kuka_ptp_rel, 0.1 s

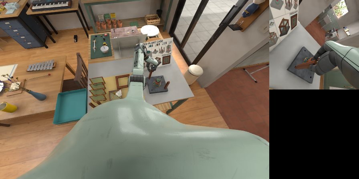R joints 18 46 45 -40 -98 73, 644 -317 176, -28 4 -96, -15 -99 1, 5, tips 20 39 148, 22 72 150, 8 54 76, -13 52 67. Torso joints 773. Camera 92 -14 934, 45 -11 -89, -23 -97 0

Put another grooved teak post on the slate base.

PTP_REL {A1 -0.32, A2 -0.45, A3 0.74, A4 -0.61, A5 0.15, A6 -0.63}
GRIP(0.0)
